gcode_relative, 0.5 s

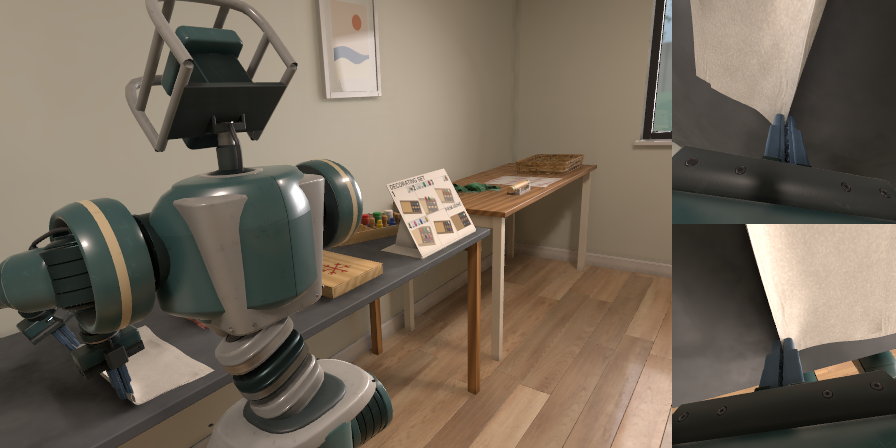R 275 155 832, 0 -12 -99, 1 -99 12, 2. L 589 162 833, 15 -37 -91, -1 93 -38, 2. Base. Camera -582 388 1336, 68 -69 -25, -72 -69 -8

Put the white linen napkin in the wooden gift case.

T1 G91 G1 X0.1 Y5.3 Z-6.4 A-0.4 B-0.2 C0.0 S3.4
T2 G91 G1 X-0.1 Y5.4 Z-6.8 A-1.2 B0.2 C-0.1 S3.7
